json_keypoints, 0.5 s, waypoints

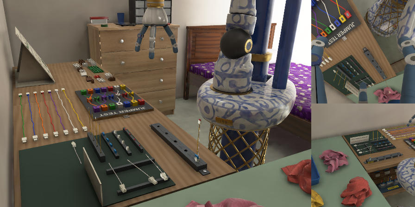R 230 -239 252, 0 0 -100, 9 100 0, 142, tips 0 -82 147, 71 41 147, -71 41 147. Camera 1073 298 430, -79 -50 -36, -54 84 1
{"arm": {"points": [230.3, -238.6, 372.0, 222.9, -319.5, 252.1, 237.6, -158.0, 251.9], "thumb": [0.0, -81.8, 146.7], "index": [70.7, 40.8, 146.7], "middle": [-70.7, 40.8, 146.7]}}

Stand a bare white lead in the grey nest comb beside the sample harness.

{"arm": {"points": [337.8, -139.5, 346.8, 286.5, -201.6, 226.4, 389.9, -76.7, 227.1]}}
